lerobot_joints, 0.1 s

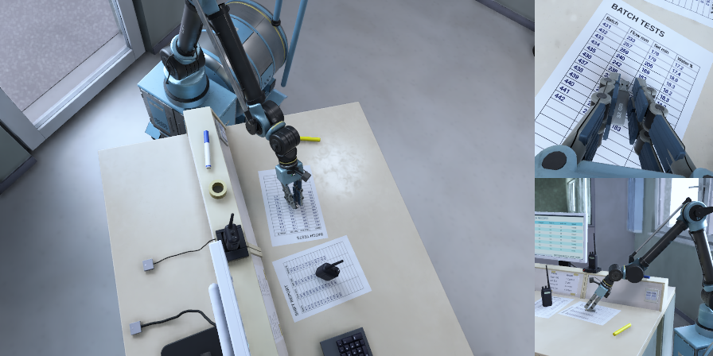R joints -74 20 136 -10 56 17, 492 676 758, 29 50 -82, 87 -50 0, 18. Camera 1008 709 1983, -40 -12 -91, -53 84 12
{"j1.pos": -73.7, "j2.pos": 19.7, "j3.pos": 136.2, "j4.pos": -10.3, "j5.pos": 55.8, "j6.pos": 16.7, "grip.pos": 15}

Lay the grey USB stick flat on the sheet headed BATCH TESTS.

{"j1.pos": -73.7, "j2.pos": 20.2, "j3.pos": 136.7, "j4.pos": -10.2, "j5.pos": 56.0, "j6.pos": 16.7, "grip.pos": 10}
